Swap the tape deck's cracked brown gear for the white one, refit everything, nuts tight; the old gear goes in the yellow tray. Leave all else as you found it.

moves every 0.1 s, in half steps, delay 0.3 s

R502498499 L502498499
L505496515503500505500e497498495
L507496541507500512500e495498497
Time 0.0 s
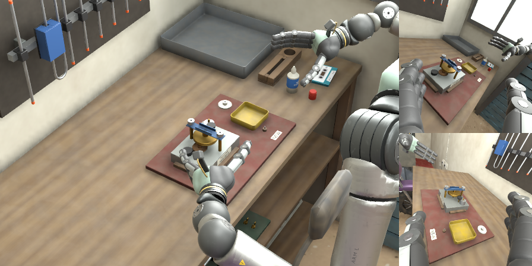C541 R559762627412518456452466581126t500425645i523574647m500574647r477574647e687762621 L505762533506514599594466499126t500576645i523426647m500426647r477426647e564777434

L509494568510500519500e495510523
L512490589515500526500
R500500500 L515490602516500528500
L517490604516498528500
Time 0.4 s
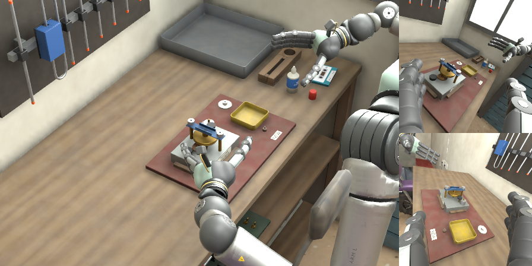C541 R559762627412518456452466581126t500425645i523574647m500574647r477574647e687762621 L506762539506511599596472498126t500576645i523426647m500426647r477426647e563777434

L515488604516496530500
L514490606516496530500
L513490604516496530500
L513490602516496530500
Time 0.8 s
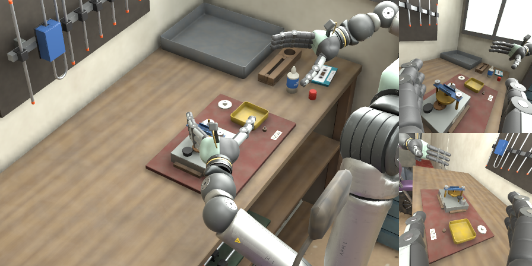C541 R559762627412518456452466581126t500425645i523574647m500574647r477574647e687762621 L509760562504501600600493496126t500576645i523426647m500426647r477426647e562783447

L512492589513494525500
L512492575512494521500
L508494545507496514500
L502498517
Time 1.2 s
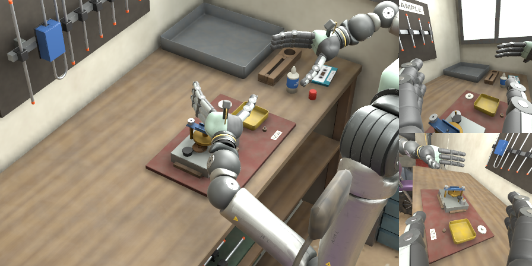C541 R559762627412518456452466581126t500425645i523574647m500574647r477574647e687762621 L512758585503490599599516499126t500576645i523426647m500426647r477426647e562787464

L500498500
hold
hold
hold
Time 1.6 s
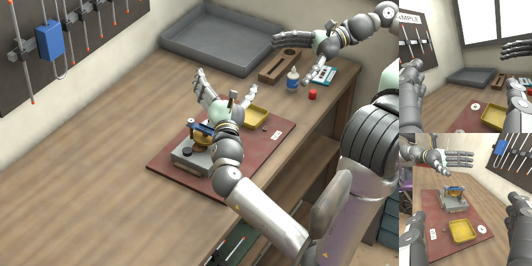C541 R559762627412518456452466581126t500425645i523574647m500574647r477574647e687762621 L513757594502486599597524502126t500576645i523426647m500426647r477426647e563788472

hold
L501498494
hold
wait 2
B500500501
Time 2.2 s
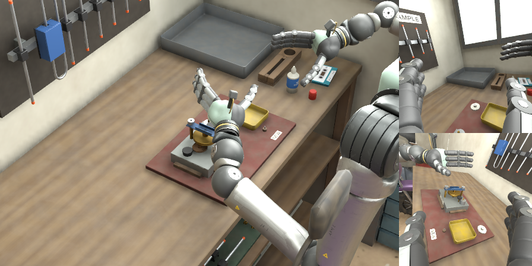C541 R559762627412518456452466581126t500425645i523574647m500574647r477574647e687762621 L513757594502487599597524502126t500576645i523426647m500426647r477426647e563788472

B501500508
B504500521
B506500536
B508500548
B510500557
B511500566
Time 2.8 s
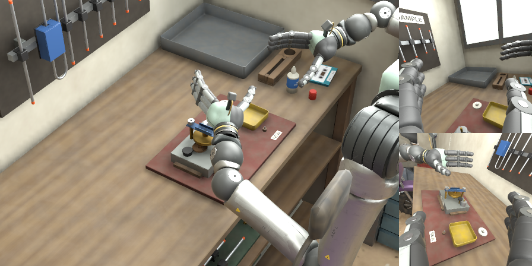C541 R556762625413518453450466580126t500425645i523574647m500574647r477574647e683762623 L511756590499487599597524504126t500576645i523426647m500426647r477426647e564788470

B512501571
B512501572
B512501573
B511500568
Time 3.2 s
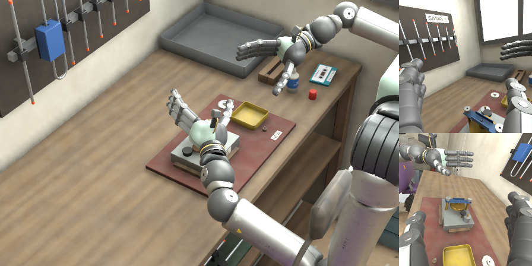C541 R534762613423518439437466570126t500425645i523574647m500574647r477574647e659762633 L495757572482487597595524521126t500576645i523426647m500426647r477426647e568788462

B510500561
B509500554
B507500542
B505500529
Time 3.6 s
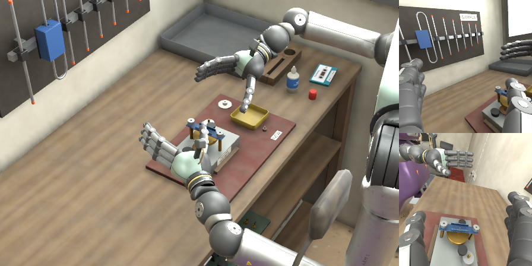C541 R509762593437518424424466555126t500425645i523574647m500574647r477574647e628762639 L480757544462487591588524541126t500576645i523426647m500426647r477426647e575788453

B502500515
hold
hold
hold
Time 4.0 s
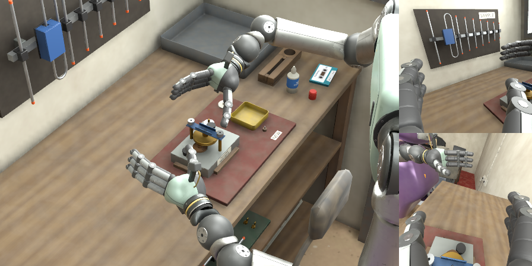C541 R496762578448518416417466544126t500425645i523574647m500574647r477574647e608762640 L475757525450487585582524552126t500576645i523426647m500426647r477426647e581788448

hold
hold
hold
hold
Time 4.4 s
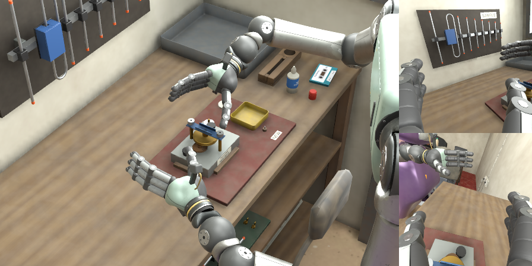C541 R496762577449518416417466544126t500425645i523574647m500574647r477574647e607762640 L475757525449487585582524553126t500576645i523426647m500426647r477426647e581788448

hold
Ri500506498r500506498
Ri500516492r500516492
Ri500516491r500516491
Ri500523485r500523485
Ri500516489r500516489
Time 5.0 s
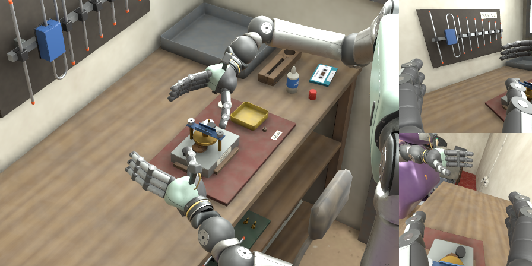C541 R496762577449518416417466544126t500425645i523577646m500574647r477577646e607762640 L475757525449487585582524553126t500576645i523426647m500426647r477426647e581788448

Ri500512491r500512491
hold
hold
R506500499504500501500t500502500m500498500
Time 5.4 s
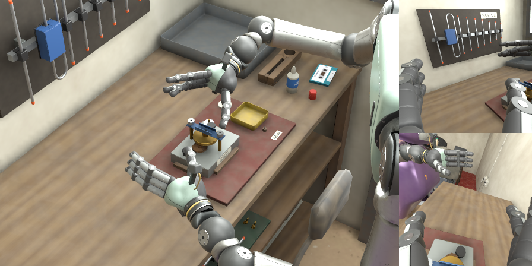C541 R496762577449518416417466544126t500424645i523600632m500574647r477600632e607762640 L475757525449487585582524553126t500576645i523426647m500426647r477426647e581788448

R511504498510500502500t500506500m500495500
R515506499514498501500t500509500m500492500
R515504499518498502500t500510500m500490500
R514504501524498503500t500510500m500489500
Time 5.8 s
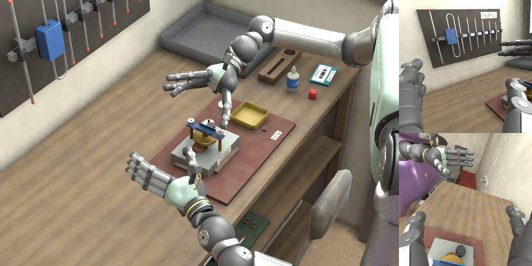C541 R497763577448520417417465543126t500425645i523603629m500572647r477603629e608762640 L475757525449487585582524553126t500576645i523426647m500426647r477426647e581788448

R515506499530496503500t500509500m500489500
R513506497533494501500t500507499m500489499
R513504499534492504500t500506499m500489499
R513506499536492504500t500506500m500489500
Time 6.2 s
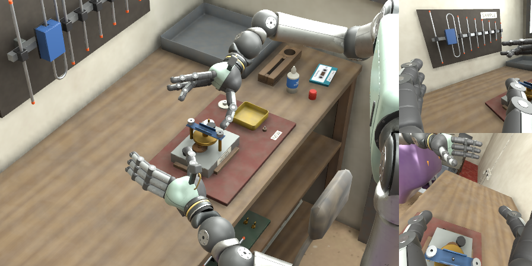C541 R500765578449531420417457536106t500437645i523603629m500560647r477603629e609758643 L475757525449487585582524553126t500576645i523426647m500426647r477426647e581788448

R511504498536492502500t500507500m500489500
R511504498537490500500t500508500m500489500
R509504498537486500500t500509500m500488500e455460516
R507504497536486502500t500509500m500488500e455450518
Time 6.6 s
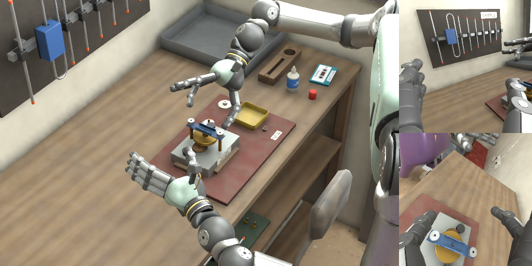C541 R502767578453553429416447516083t500445645i523603629m500546647r477603629e604750649 L475757525449487585582524553126t500576645i523426647m500426647r477426647e581788448

R507504497535486500500t500509500m500488500e453444518
R509504496535484498500t500509500m500488500e448444513
R507504496535482498500t500509500m500488500e443448505
R505506497533480497500t500509500m500494500e441452499
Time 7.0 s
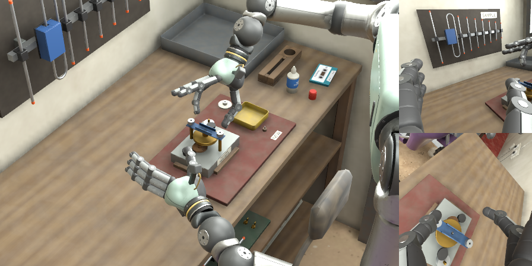C541 R504768578459568440416445495064t500453645i523603629m500534647r477603629e597742652 L475757525449487585582524553126t500576645i523426647m500426647r477426647e581788448

R505506497532480495500t500510500m500495500e438454494
R507504497532480495500t500511500m500496500e439454490
R507504496532478495500t500512500m500497500e438450486
R505504495530476493500t500513499e438438484
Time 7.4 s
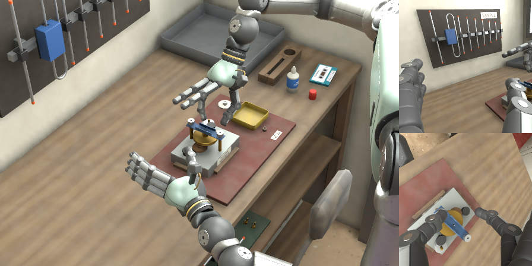C541 R505770578468583454418452470043t500462645i523603629m500522647r477603629e585731653 L475757525449487585582524553126t500576645i523426647m500426647r477426647e581788448

R503506497531476491500t500505499i500499501m500492498r500499501e440424482
R503506497529476490500t500515495i500497503m500476490r500497503e442420476
R505506497527476490500t500502500i500499500m500501500r500499500e441424470
R507506497527474490500t500504499m500501500e445426463 Le496500501
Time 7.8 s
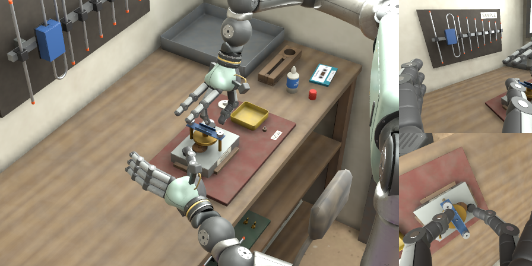C541 R506772578480594472424467444025t500475645i523603629m500518646r477603629e569714650 L475757525449487585582524553126t500576645i523426647m500426647r477426647e581788448

R505504497525476489500t500498502i500502498m500513505r500502498e450432460
R505504497521480488500e456448461
R504504499517482490500e462456458
R504502499514484491500e469460464
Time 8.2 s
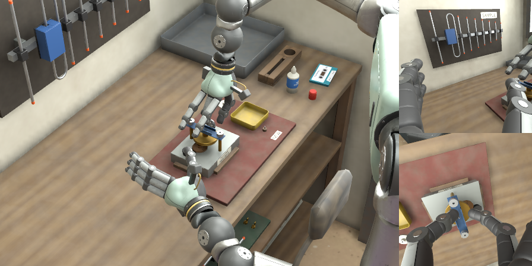C541 R507774578490599487433483427015t500480644i523601630m500513644r477601630e560702645 L475757524449486585582524553126t500576645i523426647m500426647r477426647e581788448

R502502499512488493500e475466467
R502500499507492496500m500501500
R502500499
hold
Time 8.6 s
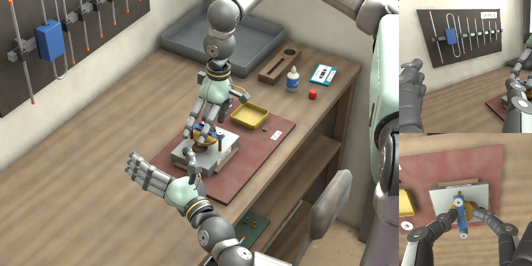C541 R507775579499600498443498418022t500479645i523603629m500518647r477603629e552691637 L475757524449486585582524553126t500576645i523426647m500426647r477426647e581789448

hold
hold
hold
R502498499
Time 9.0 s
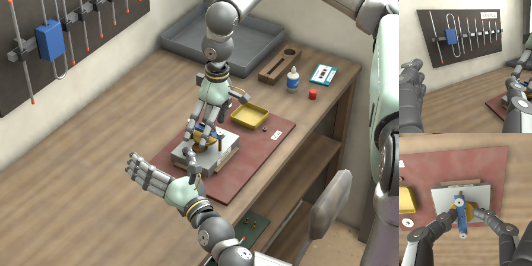C541 R507775579500600500445500417022t500479645i523603629m500519647r477603629e551689634 L475757524449486585582524553126t500576645i523426647m500426647r477426647e581789448

R505498497
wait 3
R502498500500534500500e501472494
R502498500500568500500e503446488
R502496499500580500500e504436482
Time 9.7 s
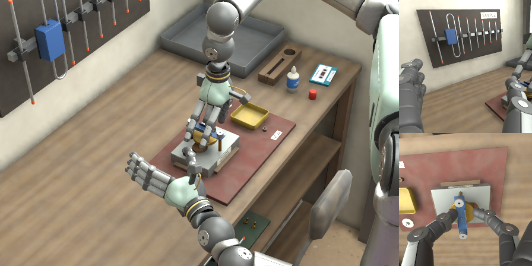C541 R508775578500600500445500417022t500479645i523603629m500519647r477603629e551689634 L475757524449486585582524553126t500576645i523426647m500426647r477426647e581789448

R504504499498576500500e504448482
R510534509498548500500
R517560514e498522508
R514546511500502502500e499518506
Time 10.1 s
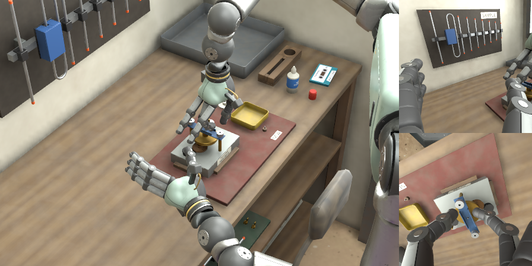C541 R508775578500600500417500445022t500479645i523603629m500519647r477603629e551680632 L475757524449486585582524553126t500576645i523426647m500426647r477426647e581788448

Re501506504
hold
Rt500502500m500498500
R502498500t500505500m500495500
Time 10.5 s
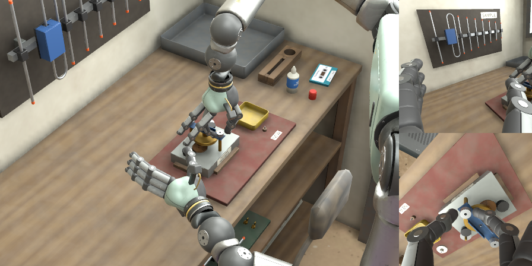C541 R510784580500600500407500464022t500479645i523603629m500519647r477603629e552680632 L475757525449487585582524553126t500576645i523426647m500426647r477426647e581789448

Rt500505500
Rt500505500m500495500
Rt500505500m500499500
Rt500504499m500494498
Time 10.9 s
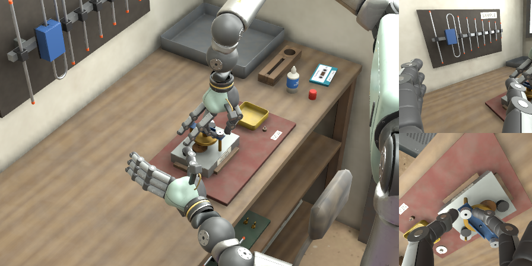C541 R510784580500600500407500464019t500480645i523603629m500517647r477603629e552680633 L475757524449486585582524553126t500576645i523426647m500426647r477426647e581788448

Rt500512495i500495504m500481491r500495504
Rt500519490i500494505m500469483r500494505
R502500499500494500500t500522489i500494505m500466481r500494505
R502498499500466500500i500494505r500494505
R502498499500436500500i500494505r500494505
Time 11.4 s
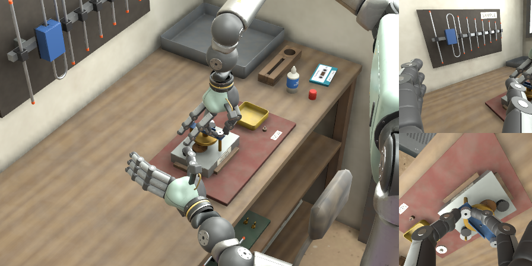C541 R510784581500600500407500464011t500485645i523600632m500514646r477600632e552680633 L475757524449486585582524553126t500576645i523426647m500426647r477426647e581788448

R502498499502422500500i500493505r500493505
R502498499502420500500i500493504r500493504e496484489
R502498499500418500500i500493504r500493504
R502498499500420500500i500493504r500493504
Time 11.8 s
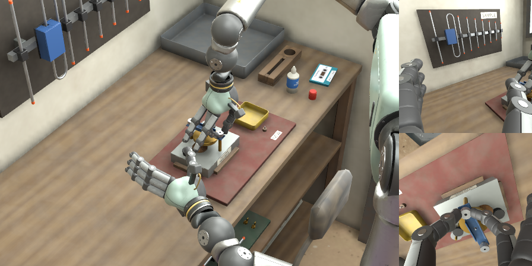C541 R510784581500600500423500436010t500486644i523594636m500514646r477594636e552680632 L475757524449486585582524553126t500576645i523426647m500426647r477426647e581788448

R502498499500420500500i500493504r500493504
R502498499502424500500t500516493i500496502m500475488r500496502e496484489
R502498499502454500500t500506498i500501499m500491497r500501499
R502498499500484500500t500499500i500505497m500500501r500505497
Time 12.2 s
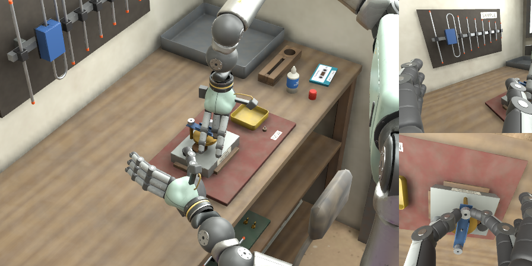C541 R510784581500600500481500402010t500486644i523584642m500513646r477584642e552676631 L475757525449487585582524553126t500576645i523426647m500426647r477426647e581789448

Rm500501500
Rt500500499
Rt500500499m500501499
Rt500499499
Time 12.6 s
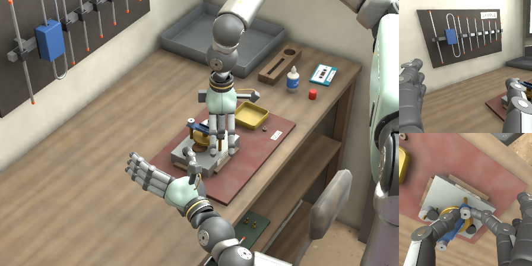C541 R510784581500600500502500400013t500483645i523586641m500515647r477586641e552675630 L475757524449486585582524553126t500576645i523426647m500426647r477426647e581788448

hold
R502496499t500499500i500515489m500501500r500515489
R502488499t500505499i500513491m500492498r500513491
R502480500t500513495i500506496m500481492r500506496
R502484500t500520491i500494504m500471485r500494504
Rt500517493i500494505m500477488r500494505
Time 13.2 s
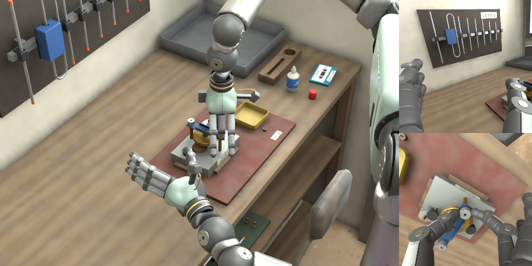C541 R510783580500600500502500400015t500482644i523597634m500515646r477597634e552674630 L475757524449487585582524553126t500576645i523426647m500426647r477426647e581788448

Rt500493503i500506495m500512505r500506495
Rt500492504
Rt500495503m500508505
R500502500t500501502m500500503
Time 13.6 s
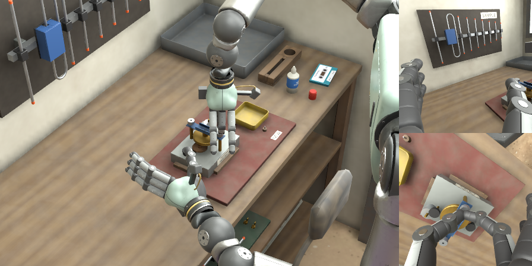C541 R510781581500600500502500400000t500491641i523594636m500503641r477594636e553673630 L475757524449486585582524553126t500576645i523426647m500426647r477426647e581788448

R498506500500492500500m500497501
R500506500500456500500t500504500m500495500
R502502500502416500500t500502499m500496498
R502502500502394500500t500505497i500497503m500491496r500497503e497504497
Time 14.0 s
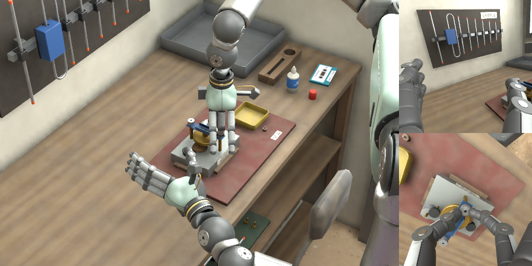C541 R510782581500600500503500400008t500486645i523602629m500512647r477602629e552673630 L475757524449486585582524553126t500576645i523426647m500426647r477426647e581788448

R501504502500392500500t500506498i500495504m500490496r500495504
R501504502500392500500t500506498i500494505m500489496r500494505e498504500
R501504502502392500500i500494505m500488496r500494505e496504499
R501504504502392500500t500505498i500494505m500487495r500494505
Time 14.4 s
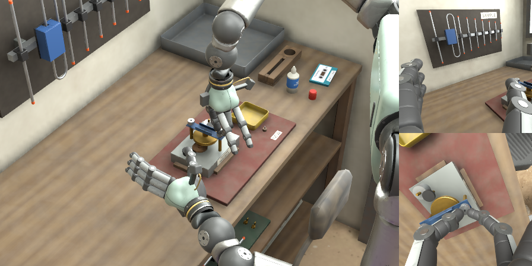C541 R510782580500600500568500427003t500489644i523600631m500510646r477600631e552673630 L475757524449486585582524553126t500576645i523426647m500426647r477426647e581789448

R501504504502392500500i500493505m500486494r500493505e498506501
R499504504502392500500t500506497m500485493
R499504504500392500500t500507497i500496503m500483493r500496503
R500504502500390502500t500508497i500495503m500482492r500495503e498504500
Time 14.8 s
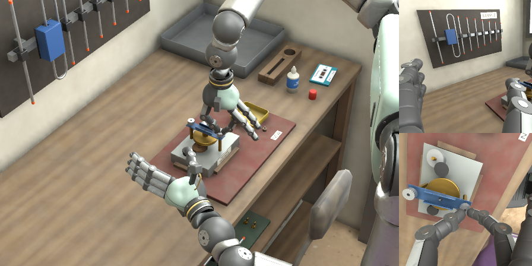C541 R510782580500600500599500490001t500491643i523594636m500510646r477594636e552673630 L475757524449486585582524553126t500576645i523426647m500426647r477426647e581789448

R500504502501392502500t500508496i500495503m500481491r500495503e498508501
R500504502501390502500
R498504500500390500500t500509496i500496502r500496502e498502500
R498504500500392500500e496510501
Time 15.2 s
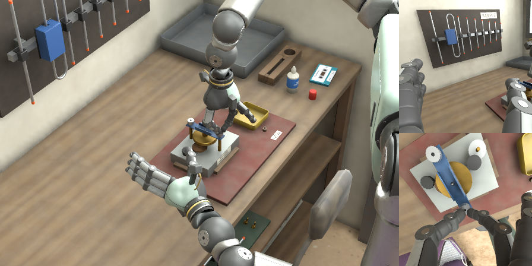C541 R510782581500600500569500572001t500491644i523587641m500510646r477587641e552673630 L475757524449486585582524553126t500576645i523426647m500426647r477426647e581788448

R499504498500390502500i500496502r500496502
R499504498500390502500i500496502m500481491r500496502
R499504498500390502500
R499506496500392500500
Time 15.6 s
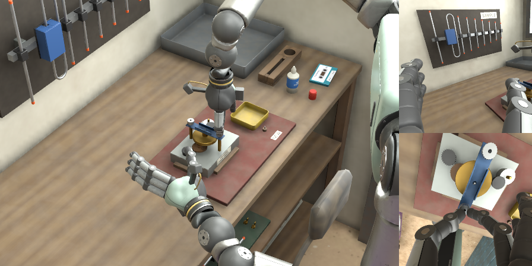C541 R510782581501600500505500600001t500491643i523584643m500509646r477584643e552673630 L475757524449486585582524553126t500576645i523426647m500426647r477426647e581788448

R501504496500398500500i500498501r500498501e496482483
R501500494500436500500t500505498i500504498m500487494r500504498
R503494495500484502500t500498500i500514492m500498498r500514492
R503494495500544502500t500492501i500518488m500505500r500518488
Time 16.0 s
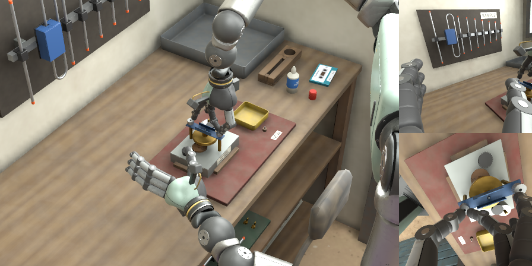C541 R510781581500600500432500573001t500491643i523580644m500509646r477580644e552670628 L475757525449486585582524553126t500576645i523426647m500426647r477426647e581788448

R503494497500592500500t500491501i500516488m500507500r500516488
R502496499498616500500i500510492m500507501
R502498500498618500500t500496501i500507494m500504501r500507494e500520510
R502500500500620500500r500504497
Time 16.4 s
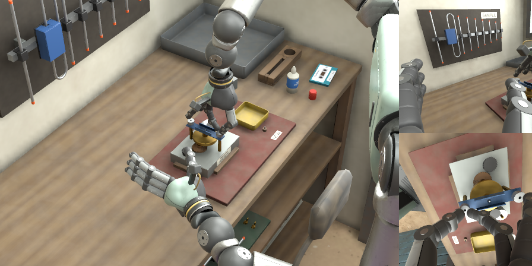C541 R509781581500600500436500577005t500488644i523594636m500511646r477594636e552669628 L475757524449486585582524553126t500576645i523426647m500426647r477426647e581789448

R502500500500618500500
R500498498500620500500m500499500
R502498500500620500500t500501500e497516505
R502498500500618500500
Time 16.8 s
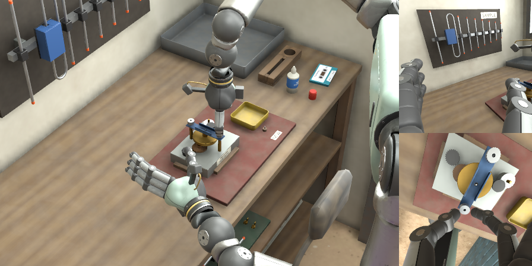C541 R510781581500600500520500598016t500482645i523602629m500516647r477602629e552673630 L475757524449486585582524553126t500576645i523426647m500426647r477426647e581789448

R502500499500620500500
R502500499500618500500
R502498500498618500500e499516504
R502498500498620500500
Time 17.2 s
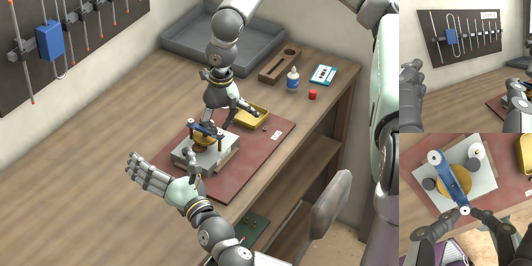C541 R510781581500600500589500545015t500483645i523602629m500515647r477603629e552677632 L475757524449487585582524553126t500576645i523426647m500426647r477426647e581788448

R502498499500620500500e497504497
R502500499500618500500e497490493
R500498498500620500500
R502498499500620500500e498510501
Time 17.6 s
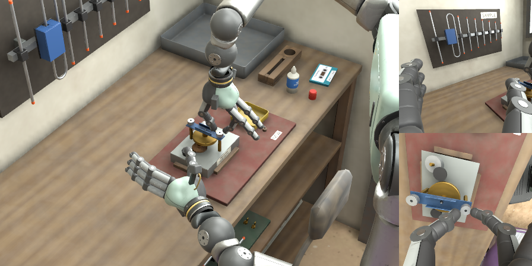C541 R510781581500600500586500449014t500483645i523602629m500515647r477603629e552681634 L475757524449487585582524553126t500576645i523426647m500426647r477426647e581788448

R502498500500618500500e499498498
R502498500498620500500e499494496
R502498499498620500500
R502500499500620500500e498502500
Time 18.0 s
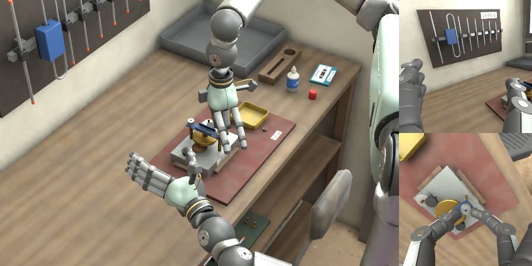C541 R510781581500600500525500403014t500483645i523602629m500515647r477603629e552681634 L475757524449486585582524553126t500576645i523426647m500426647r477426647e581789448

R502500500500618500500e497496495
R500498500500618500500
R502498499498618500500e499514504
R502498500498620500500e500500500
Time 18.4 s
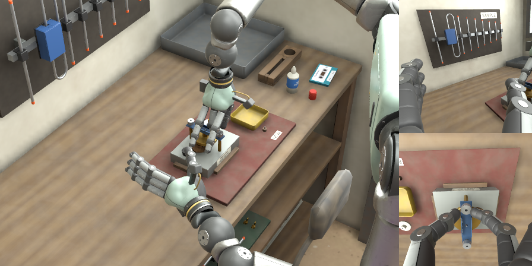C541 R510781581500600500439500421014t500483645i523602629m500515647r477603629e552681634 L475757524449487585582524553126t500576645i523426647m500426647r477426647e581789448

R502498500500612500500e499492496
R502498499500572500500
hold
hold
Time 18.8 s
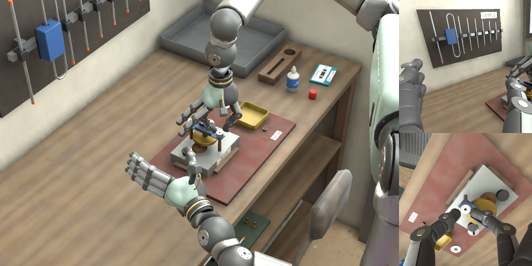C541 R509781581500600500400500497014t500483645i523602629m500515647r477603629e552682634 L475757524449487585582524553126t500576645i523426647m500426647r477426647e581788448

hold
R502506499t500503500m500497500
R501510496500492500500t500505500m500495500
R501506496502450500500t500505500m500495500
